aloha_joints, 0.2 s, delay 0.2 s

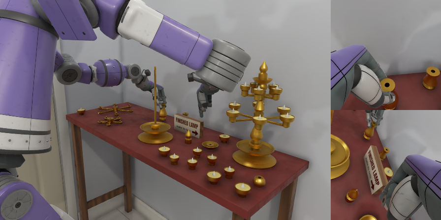R joints 54 60 -45 98 69 -48 -8, 506 -269 122, 0 0 -100, 82 57 0, 0, tips 21 44 80, 18 48 125, 6 44 74, -10 40 66. L joints 66 4 -34 51 33 -44 26, 664 0 81, 1 -43 -90, -100 2 -2, 7, tips 15 -30 125, 15 -60 126, 7 -45 64, -10 -42 57. Torso joints 464. Base. Camera -406 -649 431, 82 49 -29, 51 -86 1
[1.150, 0.072, -0.588, 0.886, 0.584, -0.762, 0.453, 0.07, 0.015, -0.030, 0.125, 0.015, -0.060, 0.126, 0.007, -0.045, 0.064, -0.010, -0.042, 0.057, 0.947, 1.048, -0.791, 1.708, 1.204, -0.843, -0.148, 0.00, 0.021, 0.044, 0.080, 0.018, 0.048, 0.125, 0.006, 0.044, 0.074, -0.010, 0.040, 0.066, 0.464, 0.000, 0.000, 0.000]

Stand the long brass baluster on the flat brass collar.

[1.152, 0.081, -0.585, 0.925, 0.576, -0.795, 0.470, 0.00, 0.018, -0.048, 0.119, 0.019, -0.043, 0.120, 0.007, -0.045, 0.063, -0.010, -0.043, 0.056, 0.945, 1.049, -0.791, 1.710, 1.203, -0.842, -0.147, 0.00, 0.021, 0.044, 0.081, 0.017, 0.048, 0.125, 0.006, 0.043, 0.074, -0.010, 0.040, 0.066, 0.464, 0.000, 0.000, 0.000]
